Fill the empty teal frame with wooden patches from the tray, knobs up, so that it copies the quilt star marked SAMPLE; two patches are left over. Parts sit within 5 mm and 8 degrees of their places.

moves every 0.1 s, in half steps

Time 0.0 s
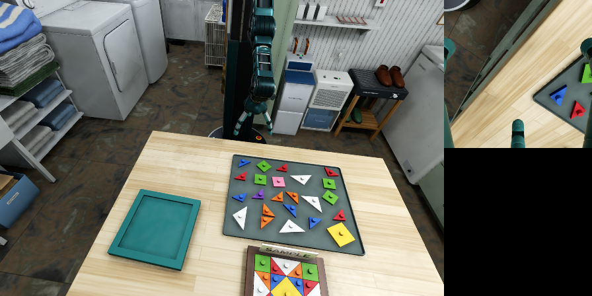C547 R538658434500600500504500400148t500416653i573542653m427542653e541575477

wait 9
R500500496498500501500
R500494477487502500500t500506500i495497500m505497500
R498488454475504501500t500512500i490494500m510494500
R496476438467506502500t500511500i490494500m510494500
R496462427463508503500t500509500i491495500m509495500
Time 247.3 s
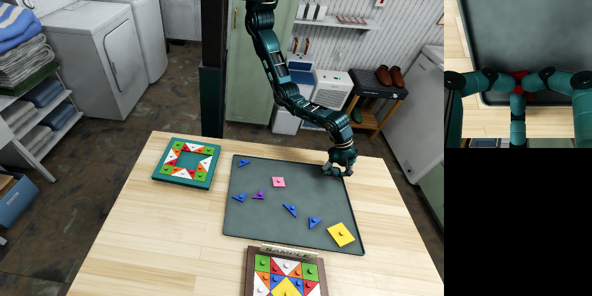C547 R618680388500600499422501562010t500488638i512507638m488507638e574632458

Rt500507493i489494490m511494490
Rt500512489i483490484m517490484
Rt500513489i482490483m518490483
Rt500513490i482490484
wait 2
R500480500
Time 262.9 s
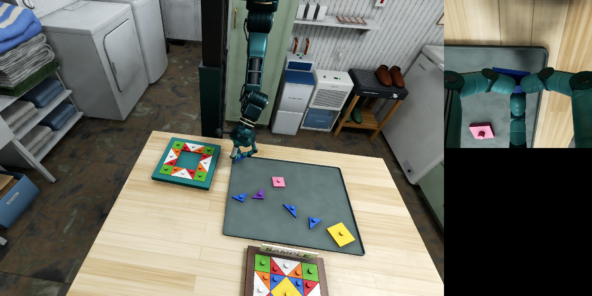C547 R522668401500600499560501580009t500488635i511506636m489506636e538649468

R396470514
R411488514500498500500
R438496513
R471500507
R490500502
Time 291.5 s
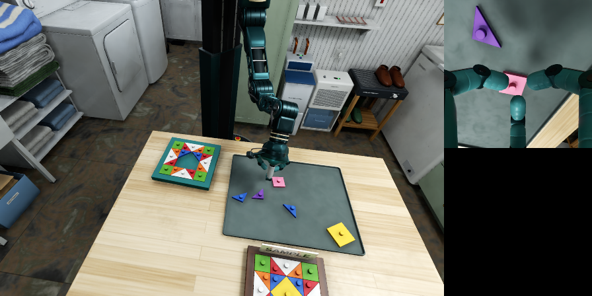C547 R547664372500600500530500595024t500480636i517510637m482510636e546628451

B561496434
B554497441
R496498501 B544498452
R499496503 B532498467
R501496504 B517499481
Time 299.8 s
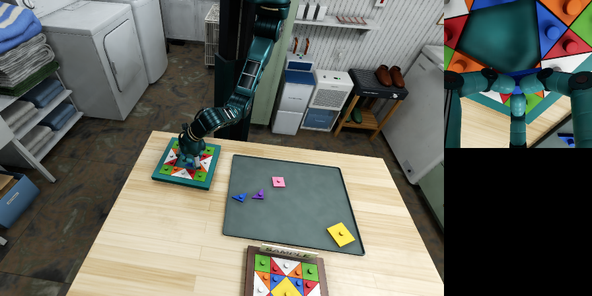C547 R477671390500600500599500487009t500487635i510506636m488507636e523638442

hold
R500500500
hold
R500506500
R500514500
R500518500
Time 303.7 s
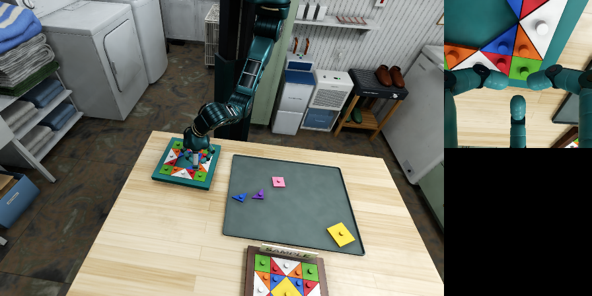C547 R482665383500598481586491450024t500479637i517510636m483510636e523635439

R515498454469524492500
R515496454471526492500
R513496456473528491500
R514494458472528489500
R513492461472528489500
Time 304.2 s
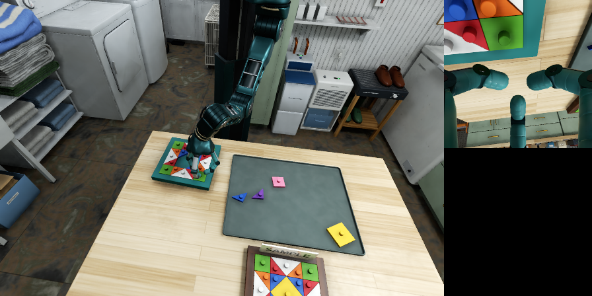C547 R486664369498589455569468435024t500479637i517510636m483510636e524635438

R512490463474528488500
R513490465476528488500
R511490468478528487500
R510490469478530487500
R508490471479530484500
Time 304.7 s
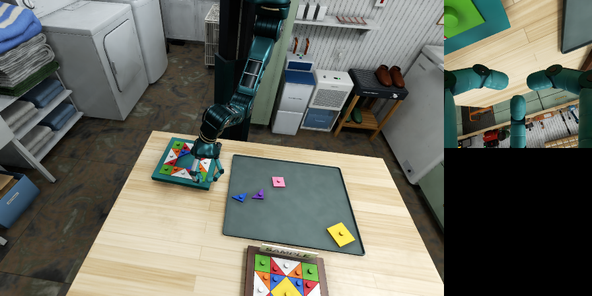C547 R488661360493578438547448429024t500479637i517510636m483510636e525635438

R509492473481530484500
R508490476481530484500
R509490478481530484500
R509492479483532483500
R510494481485532482500
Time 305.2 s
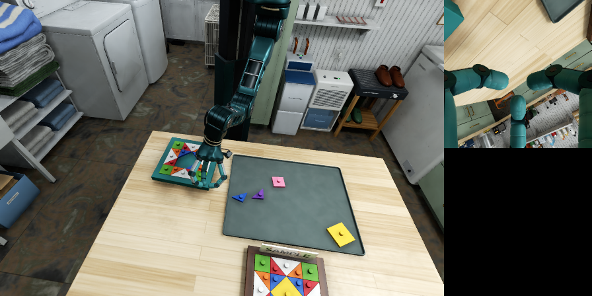C547 R490659353486569429518431430024t500479637i517510636m483510636e525635437

R509494484487532482500
R508494488488532481500
R507496491488532479500
R507498491490532478500
R508498493492532479500
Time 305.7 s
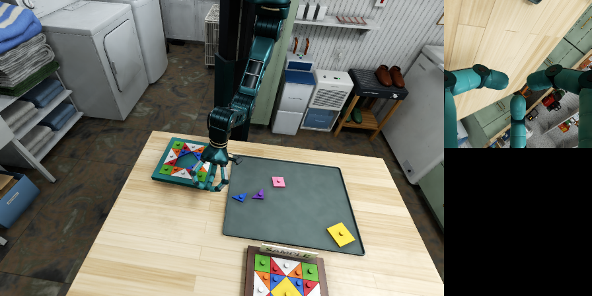C547 R492657350476564427486424437024t500479637i517510636m483510636e526634437

R511498494492530479500
R512500498492530479500
R511502500494532479500
R513504501496532478500
R513506501497532475500
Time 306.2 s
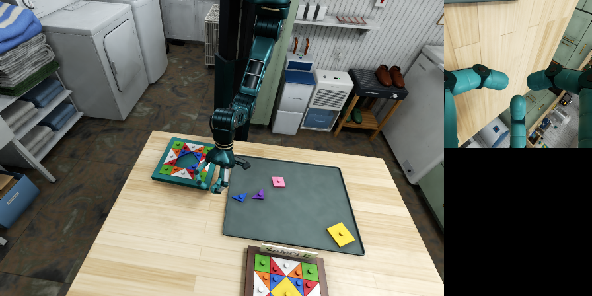C547 R495658350468566432455426450024t500479637i517510636m483510636e527634436

R516506503499532475500
R517506504500530477500
R518506508502530476500
R519508510503530475500
R521508509503530475500
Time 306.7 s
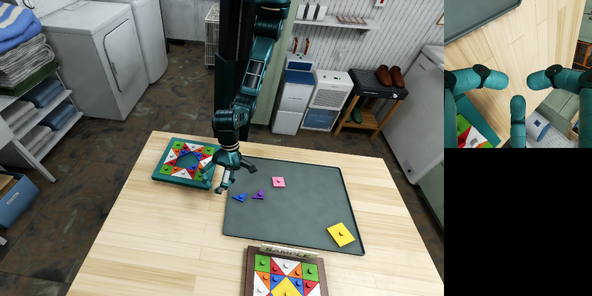C547 R499660351465573442428439466024t500479637i517510636m483510636e528634435

R523508510504530477500
R525508514506530476500
R527508515508530476500
R529510515510530475500
R530510517510528475500
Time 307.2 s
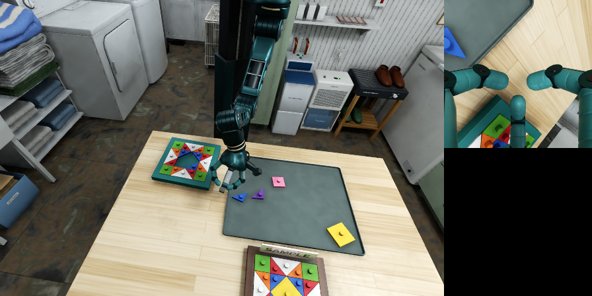C547 R505662355467582454412456483024t500479637i517510636m483510636e529634435

R532508518512528474500
R533508520514528475500
R535504519514526475500
R537504520514526475500
R539504524516526475500
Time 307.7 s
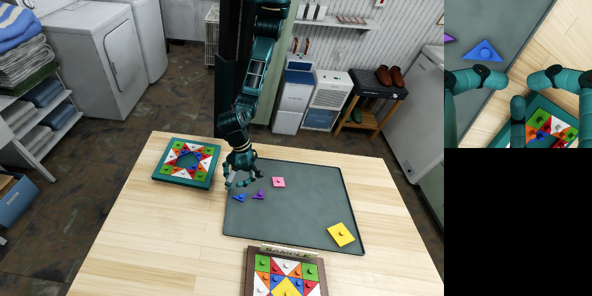C547 R515664360479594472402479505024t500479637i517510636m483510636e529633434

R541504525519526476500
R540502528521524475500
R540498528521522477500
R538496528522522479500
R536496523521524481500
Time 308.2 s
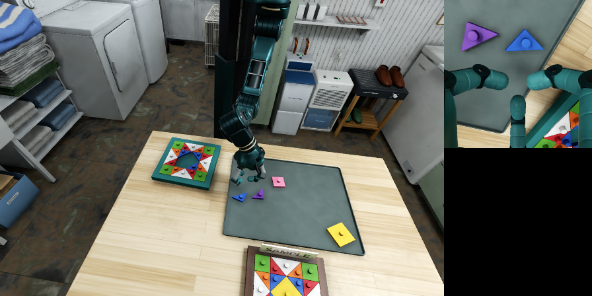C547 R525664367493599491402495522024t500479637i517510636m483510636e530633434

R522498509515530488500
R507500491507536495500
R497502480502540499500
R495500476500540500500
R493500477500540500500
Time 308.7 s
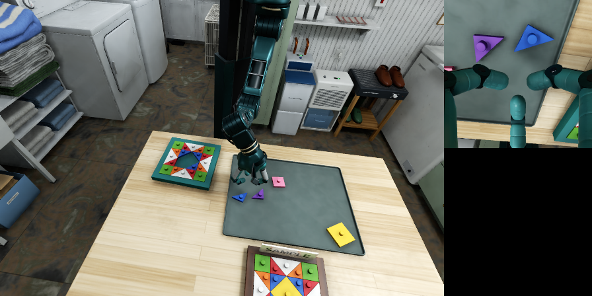C547 R528664366500600500415500553024t500479637i517510636m483510636e531633433

R493500477500538500500
R492500478498538501500
R492500478498538501500
R490502480498540501500
R489504483500540500500
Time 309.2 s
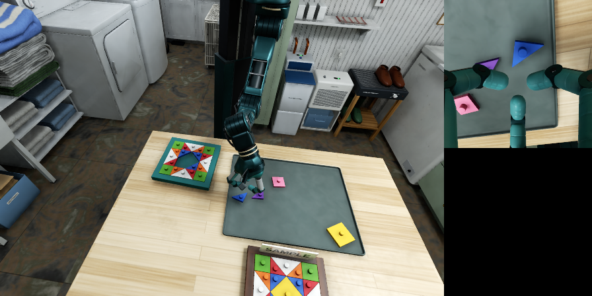C547 R526665360500600500438500579024t500479637i517510636m483510636e532632433

R488512485500538500500
R488522485498536501500
R490534491499526503500
R494540496501516502500
R497528499500508500500
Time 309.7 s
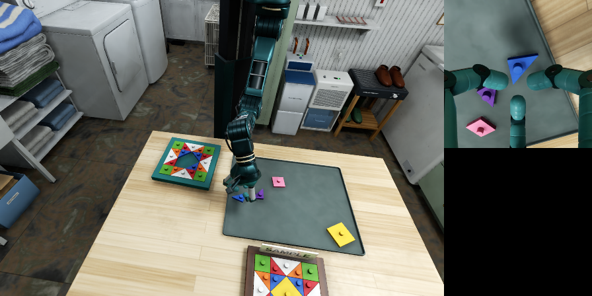C547 R523671358500600501461499592024t500479637i517510636m483510636e533634434

R499510498
hold
hold
R500512500
R500526500
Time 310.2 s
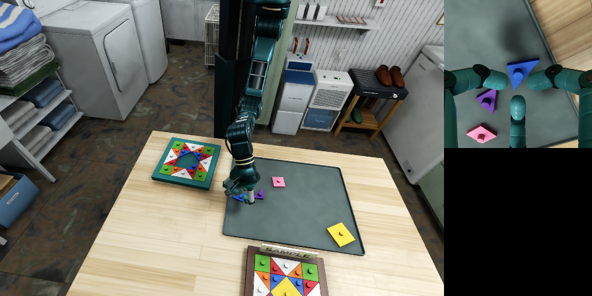C547 R523674357500600500462500593024t500479637i517510636m483510636e533635434

R501532502
R500528500
R500522500
R500514500
R500506500
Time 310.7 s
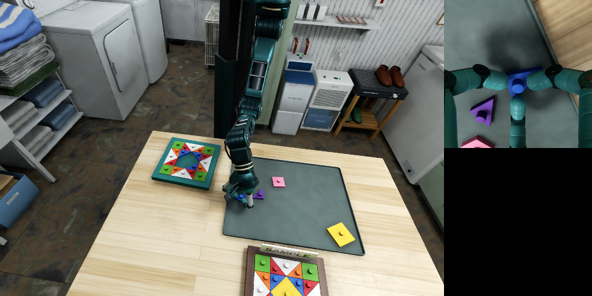C547 R523680357500600500462500593024t500479637i517510636m483510636e534636436

hold
hold
Rt500503500i498499500m502499500
Rt500506500i496498500m504498500
hold
Rt500505500i496498500m504498500
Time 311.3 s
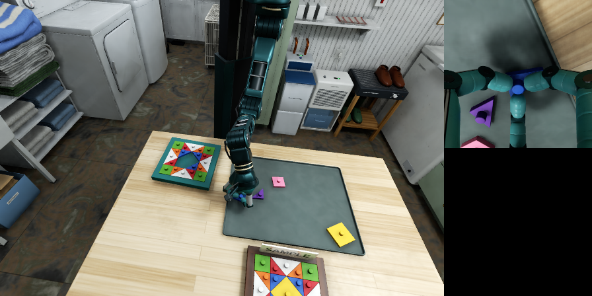C547 R523680357500600500462500593016t500485637i514508636m486508636e534636436

Rt500504500i496498500m504498500
Rt500504500i496498500m504498500
Rt500502500i496498500m502499500
Rt500502498i496498497m504498497
Rt500508494i489494491m511494491
Rt500513489i483490484m517490484
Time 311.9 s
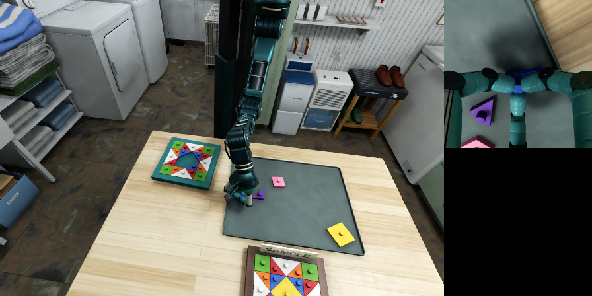C547 R523680357500600500462500593009t500488636i511506636m488507636e534636436

Rt500513489i483490484m518490484
Rt500513490
hold
hold
R500482500
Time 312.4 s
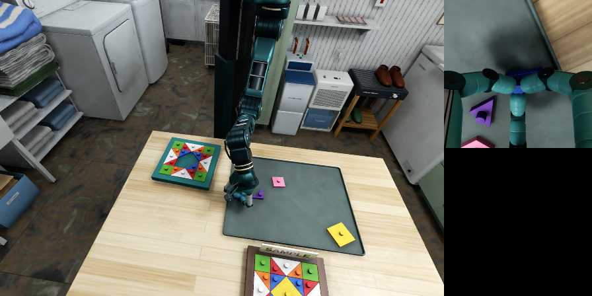C547 R523680357500600500462500593009t500488636i511506636m488507636e534636436

R501460502500498500500
R504436505500488500500
R506428511500476500500
R506442515500468500500
R507468519500462500500
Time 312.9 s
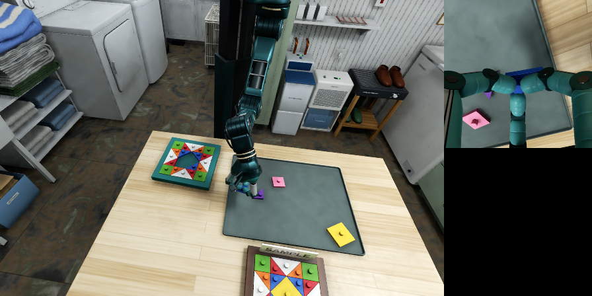C547 R524666359500600499449500586009t500488636i511506636m488507636e532633433

R506488521502460499500
R504496522502460499500
R504500522502462499500
R503500525500460500500
R504500526500460500500
